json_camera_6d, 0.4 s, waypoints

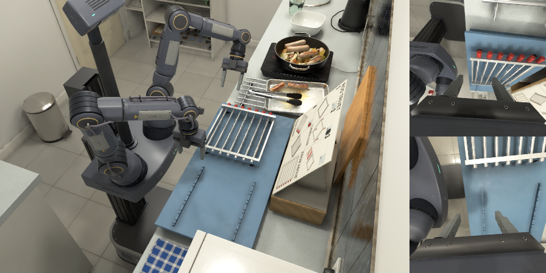R -50 62 1269, 4 69 72, 93 24 -29, 80. L 118 -232 1549, -21 97 14, 93 24 -28, 67. Base. Camera 1164, -5 -69 -73
{"right": {"position": [-0.050, 0.062, 1.269], "rotation": [0.372, -0.683, 0.628, 0.927, 0.241, -0.286], "gripper": 0.080}, "left": {"position": [0.118, -0.232, 1.549], "rotation": [0.310, -0.072, 0.948, 0.927, 0.245, -0.284], "gripper": 0.067}, "base": [0.000, 0.000, 0.000]}

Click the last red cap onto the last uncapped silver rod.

{"right": {"position": [-0.050, 0.062, 1.268], "rotation": [0.372, -0.683, 0.629, 0.927, 0.241, -0.287], "gripper": 0.080}, "left": {"position": [0.117, -0.248, 1.532], "rotation": [0.309, -0.070, 0.949, 0.927, 0.246, -0.283], "gripper": 0.080}, "base": [0.000, 0.000, 0.000]}
